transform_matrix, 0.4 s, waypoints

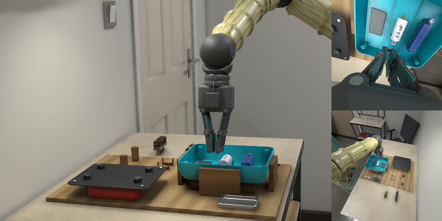R 611 94 979, 1 18 -98, -100 5 -1, 8. Base. Camera 395 1362 1339, 25 -95 -20, -97 -25 -4
matrix: -0.050 -0.999 0.014 0.611 -0.982 0.052 0.179 0.094 -0.180 -0.005 -0.984 0.979; gripper: 0.008
base: 0.000 0.000 0.000

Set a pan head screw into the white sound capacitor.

matrix: -0.050 -0.999 0.007 0.597 -0.983 0.051 0.176 0.090 -0.176 0.002 -0.984 0.959; gripper: 0.000
